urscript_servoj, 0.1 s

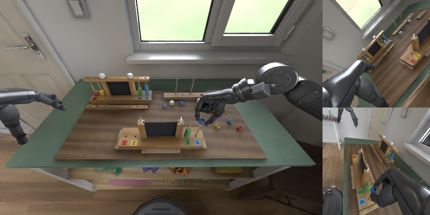R joints 89 63 -67 117 108 -65 8, 416 -150 152, -27 23 -94, 64 77 0, 9, tips 15 29 125, 15 62 126, 6 45 64, -10 42 58, -22 41 52. L joints 113 93 -69 133 97 -82 27, 355 333 223, 0 0 -100, -97 26 0, 96, tips 15 12 123, 21 -106 124, 4 -106 125, -13 -107 122, -28 -104 102. Torso joints 184. Base. Head 0 37. Camera 159 0 487, 69 0 -72, 0 -100 0
servoj([1.5535, 1.1002, -1.1727, 2.0389, 1.8855, -1.1412, 0.1442]) # right
rq_move(231) # right
set_thumb([0.015, 0.029, 0.125]) # right
set_index([0.015, 0.062, 0.126]) # right
set_middle([0.006, 0.045, 0.064]) # right
set_ring([-0.010, 0.042, 0.058]) # right
set_little([-0.022, 0.041, 0.052]) # right
servoj([1.9646, 1.6308, -1.1991, 2.3198, 1.6897, -1.4399, 0.4737]) # left
rq_move(0) # left
set_thumb([0.015, 0.012, 0.123]) # left
set_index([0.021, -0.106, 0.124]) # left
set_middle([0.004, -0.106, 0.125]) # left
set_ring([-0.013, -0.107, 0.122]) # left
set_little([-0.028, -0.104, 0.102]) # left
set_torso([0.184])
set_base([0.000, 0.000, 0.0000])
set_head([-0.0009, 0.6472])

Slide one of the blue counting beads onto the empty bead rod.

servoj([1.4878, 1.1113, -1.1952, 2.0539, 1.8397, -1.0838, 0.1178]) # right
rq_move(255) # right
set_thumb([0.016, 0.039, 0.122]) # right
set_index([0.016, 0.053, 0.123]) # right
set_ring([-0.010, 0.042, 0.057]) # right
set_little([-0.021, 0.041, 0.052]) # right
